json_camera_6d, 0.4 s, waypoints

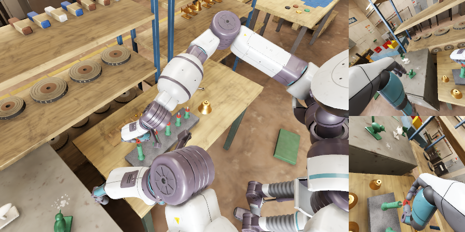R -163 107 951, 7 37 92, -100 5 5, 6, tips 24 38 134, 27 73 135, 9 55 79. L -105 207 545, -3 63 78, 99 9 -4, 119, tips 21 14 152, 30 -130 154, 6 -130 154. Base. Camera 992, 3 -64 -77
{"right": {"position": [-0.163, 0.107, 0.951], "rotation": [0.025, 0.926, -0.377, -0.997, 0.049, 0.054], "gripper": 0.006, "thumb": [0.024, 0.038, 0.134], "index": [0.027, 0.073, 0.135], "middle": [0.009, 0.055, 0.079]}, "left": {"position": [-0.105, 0.207, 0.545], "rotation": [0.100, -0.771, 0.629, 0.995, 0.095, -0.042], "gripper": 0.119, "thumb": [0.021, 0.014, 0.152], "index": [0.030, -0.130, 0.154], "middle": [0.006, -0.130, 0.154]}, "base": [0.000, 0.000, 0.000]}

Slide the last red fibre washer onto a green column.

{"right": {"position": [-0.163, 0.106, 0.954], "rotation": [0.025, 0.926, -0.377, -0.997, 0.049, 0.054], "gripper": 0.000, "thumb": [0.026, 0.046, 0.131], "index": [0.028, 0.068, 0.134], "middle": [0.009, 0.055, 0.079]}, "left": {"position": [-0.105, 0.207, 0.545], "rotation": [0.100, -0.771, 0.629, 0.995, 0.095, -0.042], "gripper": 0.119, "thumb": [0.021, 0.014, 0.152], "index": [0.030, -0.130, 0.154], "middle": [0.006, -0.130, 0.154]}, "base": [0.000, 0.000, 0.000]}
